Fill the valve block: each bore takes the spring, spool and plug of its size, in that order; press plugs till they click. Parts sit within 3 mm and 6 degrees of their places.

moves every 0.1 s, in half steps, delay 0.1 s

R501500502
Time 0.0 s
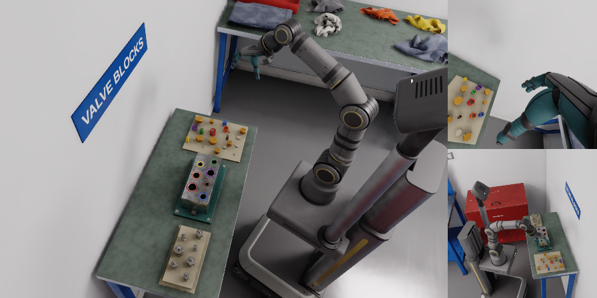C551 R532665472500600500418500557081t513490603i520589604m505590605e611651415

hold
Ri501500500
Rm501500500
Ri502500500m502500500
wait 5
R499494502
R499484502e500484500
R499468502e500466500
R500450500e500452500
R500436500e497448503
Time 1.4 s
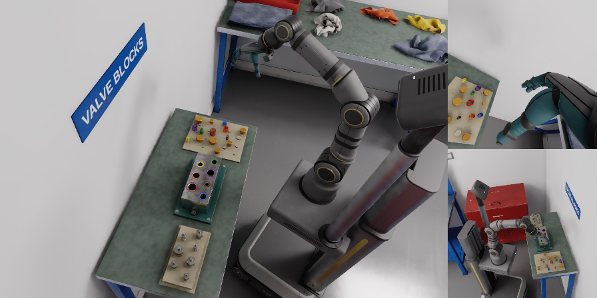C551 R532662472500600500418500557081t513490603i520589604m505590605e611648416

R501436502e497448503
R501442502e498448501
R501448502e500448500
R501450502e500448500
R499450502e500448500
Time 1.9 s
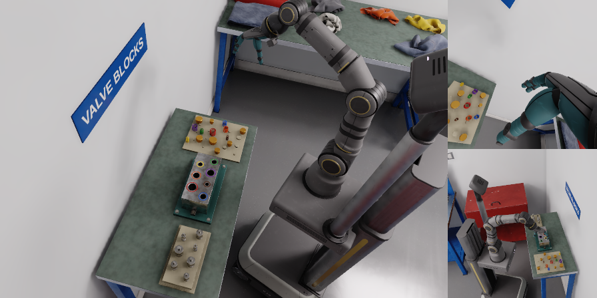C551 R532649472500600500418500557081t513490603i520589604m505590605e610637416

R499450502e500448500
R499456502e503448497
R501472502e505458496
R501486502
hold
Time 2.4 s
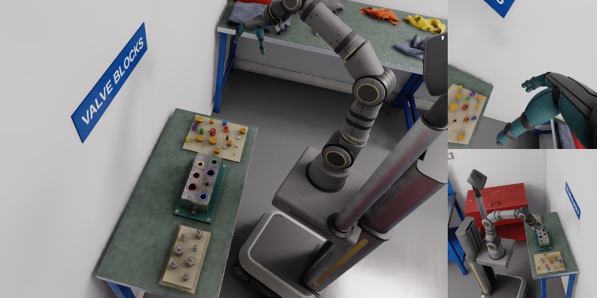C551 R532640472500600500418500557081t513490603i520589604m505590605e611626416

hold
hold
B499500504
B496501516
B492503533
B489504548
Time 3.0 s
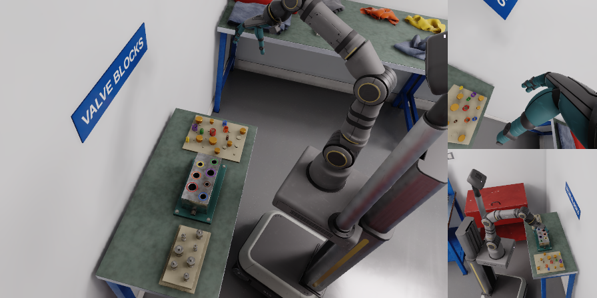C551 R531640470500600500416500555081t513490603i520589604m505590605e611625415

B486505559
B484505565
B484505566
B485504561
B488504552
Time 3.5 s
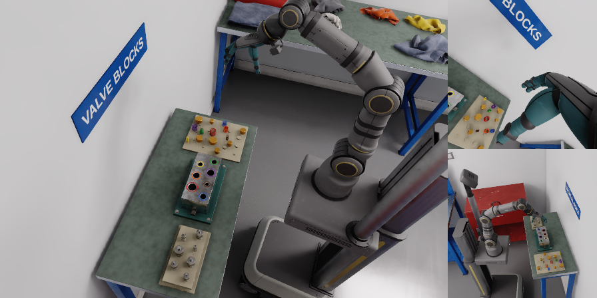C551 R524639442500600500407500536081t513490603i520589604m505590605e614625405

B491503538
B495501521
hold
hold
hold
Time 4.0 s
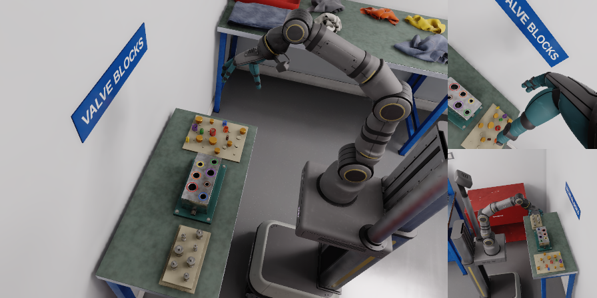C551 R524639426500600500403500524081t513490603i520589604m505590605e617625400

hold
hold
hold
R492518508t500502501i500495501m500497500
R483538515t500508501i500489501m500492500
R470566525t500512501i500486501m500488500
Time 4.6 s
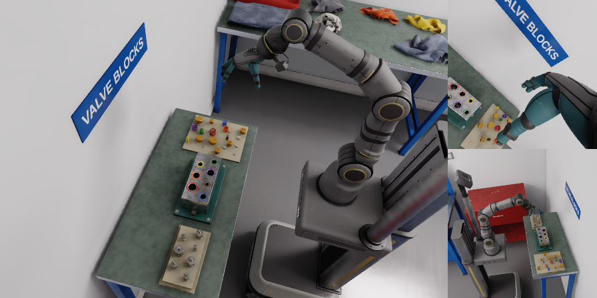C551 R523640427500600500403500524081t513490603i520588605m505589605e617625401

R461584531t500512501i500488500m500488500
R454600537i500489500m500488500
R451610540t500506499i500489500m500488500
R449616541t500503498i500489500m500488500
R449618541t500506499i500488500m500488500
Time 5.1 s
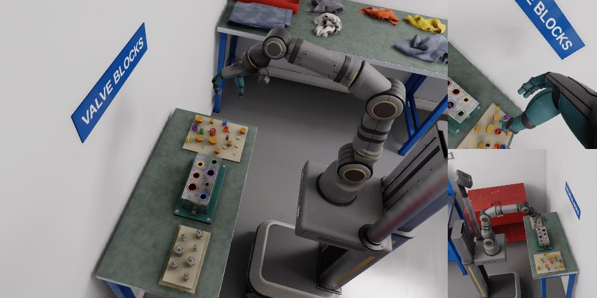C551 R515658433500600500403500524053t513504605i520568606m505571605e613626402

R450618543t500510500i500492500m500488500
R450618543t500511500i500494500m500495500
R450618543t500511500i500496500m500495500
R449618541t500511500m500497500
R449616541t500507499i500495499m500494499
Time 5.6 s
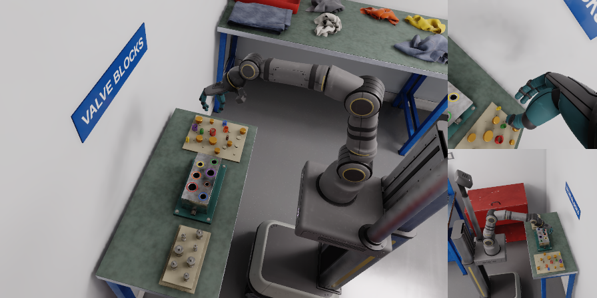C551 R504684442500600500403500524028t513516605i520556606m505558605e601629407

R450616543t500501500i500499500m500498500
R449616541t500502500i500499500m500499500
R449616541t501512497i499496498m500495498
R449618541t500502500i500501500m500501500
R451616540
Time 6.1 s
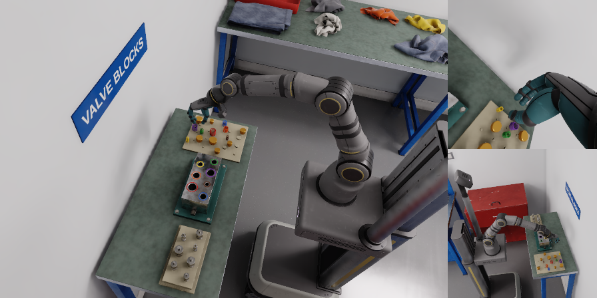C551 R493710451500600500403500524016t513524604i520552605m505553605e585638415

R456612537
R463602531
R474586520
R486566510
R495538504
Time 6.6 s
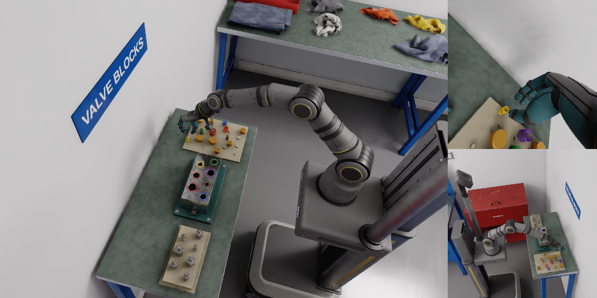C551 R484734458501600500403501524018t513524604i520554605m505555605e573653423

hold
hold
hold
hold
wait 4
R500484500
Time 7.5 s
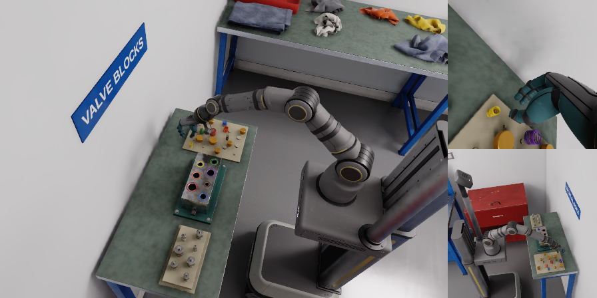C551 R483738459500600500403500524018t513524604i520554605m505555605e572656424

R501470498
R509456487
R516458475500502500500
R520484467
R520518467500504500500
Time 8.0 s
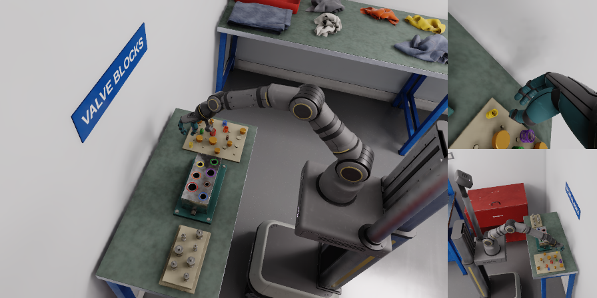C551 R484732456500600500403500525018t513524604i520554605m505555605e574651422

R515540477
R507540488
R503526495
hold
hold
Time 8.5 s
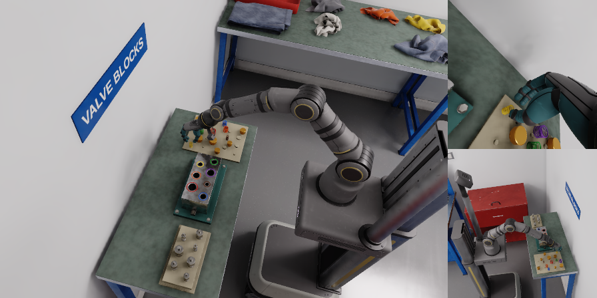C551 R487738452500600500404500526018t513524604i520554605m505555605e574650421

hold
R501516502
R501528502t500502500i500497500m500497500
R501528502t500505500i500495500m500495500
R501516502i500495500
R501508502t500505500i500494500m500495500
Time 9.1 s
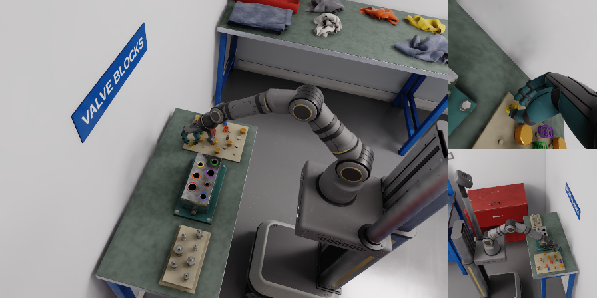C551 R487742452500600500403500526014t513526604i520552606m505552605e573652422

Rt500504500i500494500m500495500
R500502500t500499500i500499500m500495500
R500502500t500504499i499498499m500499499
Rt501509497i499497498m500498498
Rt501512496i499496498
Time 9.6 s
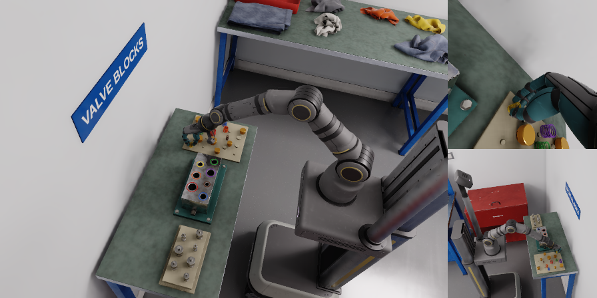C551 R487743452500600500404500526008t513527605i520548606m505548606e573652422

R500498500t501509497
R500492500
R501476498m500496498
R504458491500498500500t500507498
R509438473500496500500
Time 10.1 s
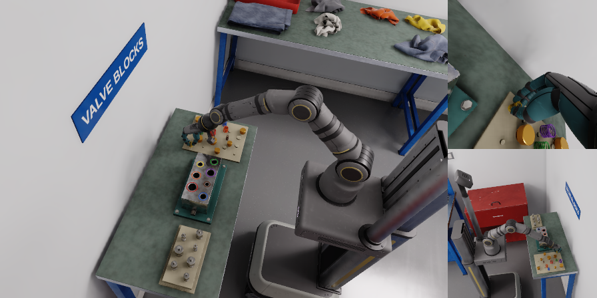C551 R487742452500600500404500526007t513530604i520548605m505549605e573652422

R514426453500494500500
R519420435499494498500
R523420425499492498500t501508498
R525424418500492500500
R526428414500492500500t501510497
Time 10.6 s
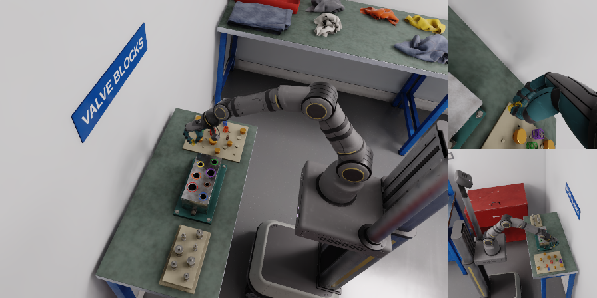C551 R490727442500600500403500522007t513529604i520548605m506549605e580641414

R526438408500492500500i499495498m499496498
R528450405498490499500
R525484416498490499500
R519518435
R512540461500496500500
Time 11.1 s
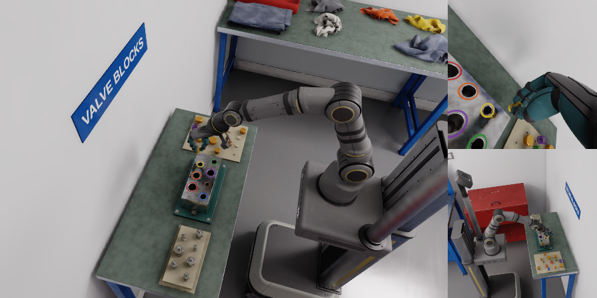C551 R496715422500600500401500516006t513530604i520547605m505549605e590633404

R505546482
R503532495
hold
hold
hold
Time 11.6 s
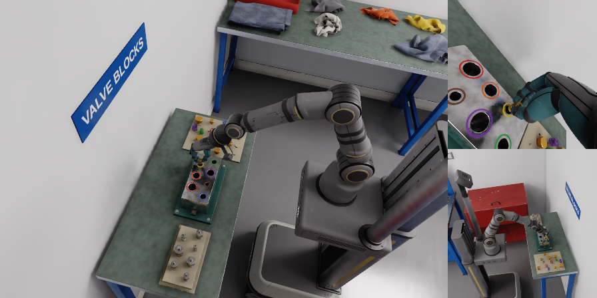C551 R497722417500600500401500514006t513530604i520547605m505549605e589633403

hold
R501502502
R501504502
R501508502
R500510500
R500512500
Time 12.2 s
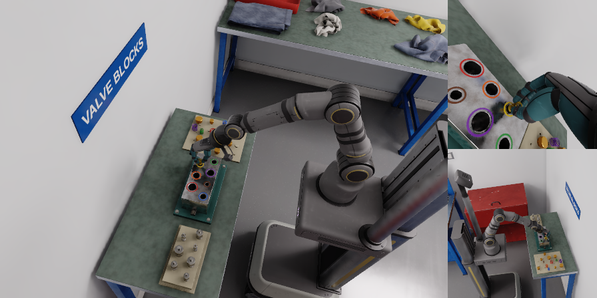C551 R497723417500600500401500514006t513530604i520547605m505549605e589634403

R501514502
R501510502
R501506502t500510496i499496499
hold
R501502502t500507498i499497499
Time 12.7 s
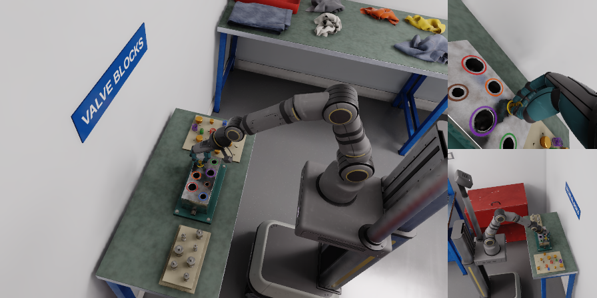C551 R498725417500600500401500514006t513530604i520548605m505549605e587634403

Rt500502500i500498500m500498500
Rt500499501i500500499m500500499
Rt500499500i500501500m500501500
Rt501498500i500502500m500502500
Rt501498500i500503500m500503500
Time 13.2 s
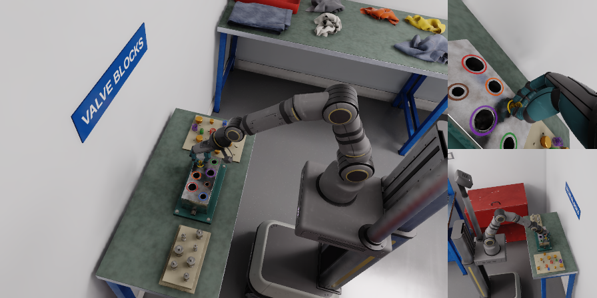C551 R498726417500600500401500514009t512528605i520549605m505550605e587634404

Rt500497500i500503500m500503500
Ri500503500m500502500
Ri500503500
hold
Rm501501500
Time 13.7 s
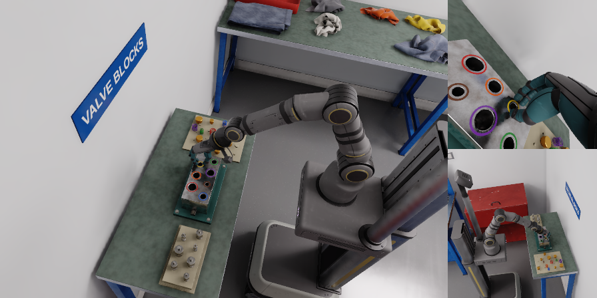C551 R498726417500600500401500514016t513525605i520553605m505553605e587634404

hold
hold
R500482506
R498466515t500497500i500503500m500503500
R494464545500498500500t500494500i500506500m500506500
R490478577
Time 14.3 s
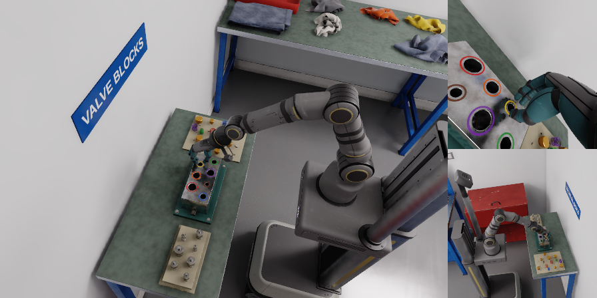C551 R497723418500600500401500514017t513524605i520554605m506554605e588634404

R486494606500496500500
R483506621500494500500
R483512625500494500500
R483516627500494500500
R483518627
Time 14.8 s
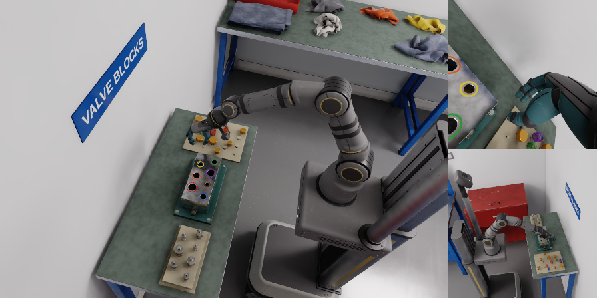C551 R494721439500600500401500511028t513519605i520559605m506560605e586638416

R483520627500496500500
R483522625500496500500
R485528620501494502500
R486544601
R490560577501496502500
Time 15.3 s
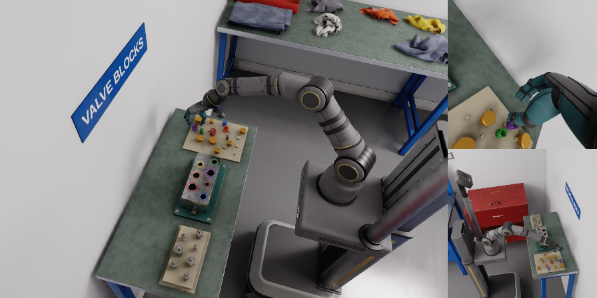C551 R491726466501600500400501507028t513519605i520559605m506560605e580650431

R494564545
R497556519
R499534504
R500516500
hold
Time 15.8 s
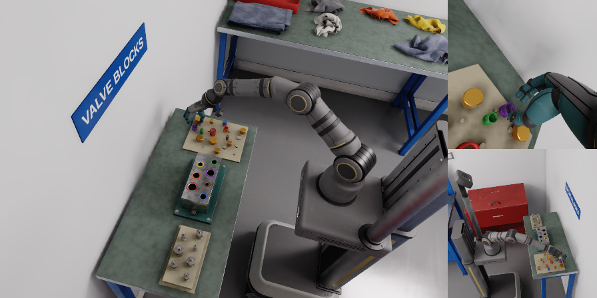C551 R489738476500600500400500505028t513519605i520559605m506560605e577662438

hold
hold
R500514500
R498528501t500504500i500497500m500498500
R498528501t500506500i500495500m500496500
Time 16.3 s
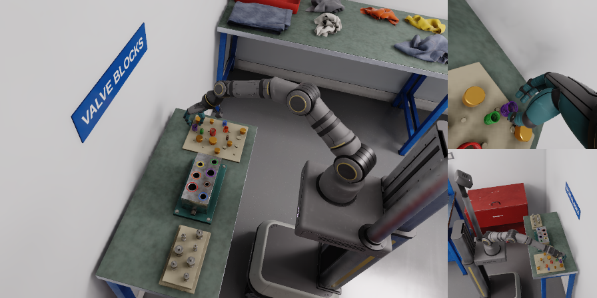C551 R489740476500600500400500505028t513519605i520559605m506560605e577662439

R498516501t500506500m500496500
R500508500t500505500i500495500m500496500
Rt500499500i499500500m500495500
Rt500502499i500499500m499500500
R502504499t501506498i499498499m500499499
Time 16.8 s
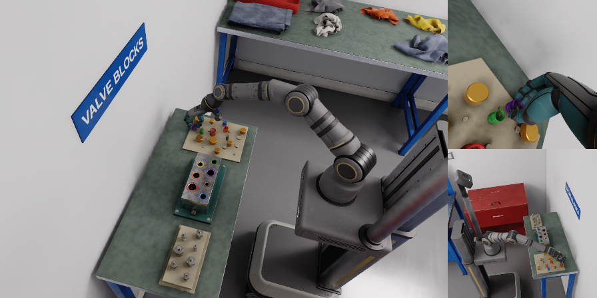C551 R489743476500600500400500505020t513523605i520555606m506555605e576665439

Rt501510498i500496499m500499499
R500500500t500507498
R500498500t500507498m500497499
R500492500i499496499
R499472498
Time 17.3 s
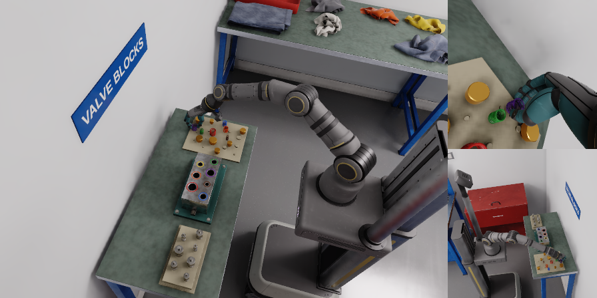C551 R489743476500600500400500505018t512525604i521555605m506556605e576665439

R502450491
R509434466t501507499e512442468
R518426439i499495499m500496499
R523426411t501508498
R528432397499502498500t501509498
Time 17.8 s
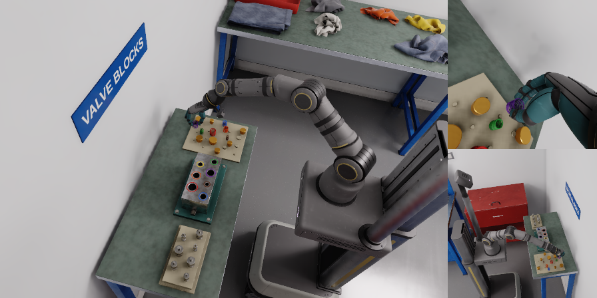C551 R491732469500600500400500505018t512525604i520555605m506555605e578656435

R531438386t501510497
R532442383i499494498m500496498
R532448381
R532454381
R533462379
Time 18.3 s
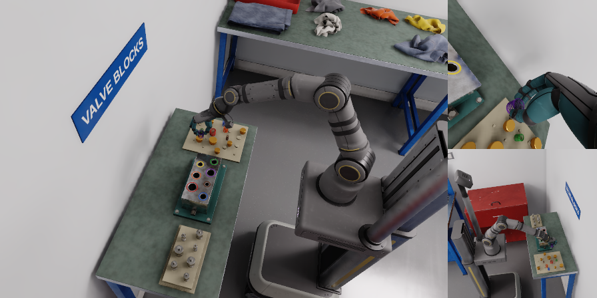C551 R498719444500600500400500506017t512525604i520554605m506555605e587638420

R534468376500502500500
R534474374
R532484377
R528508393
R524532413
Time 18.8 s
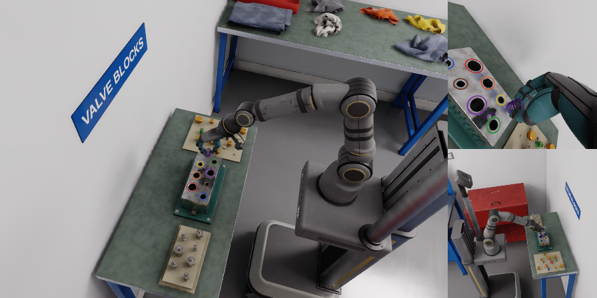C551 R505713417500600501400500507017t512525604i520554605m506555605e598629405

R512548447
R506550476
R500536494
R500518500
hold
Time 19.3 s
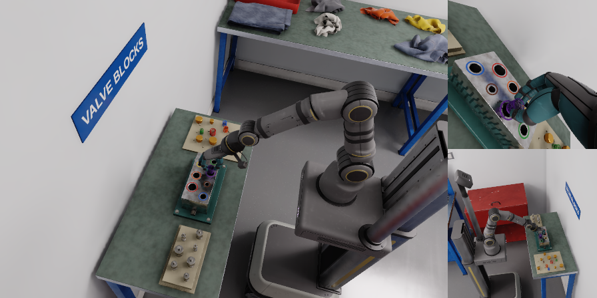C551 R507722408500600500400500507017t512525604i520554605m506555605e597629402

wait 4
R499500502
hold
hold
R501500502
R502502501
R502506501
R501510502
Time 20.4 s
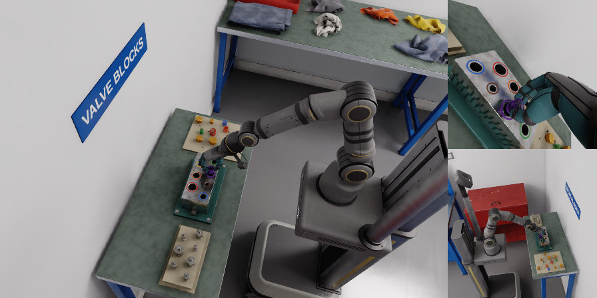C551 R507722408500600500400500507017t512525604i520554605m506555605e597630402

R500512500
R500514500
R500512500
hold
R501504502
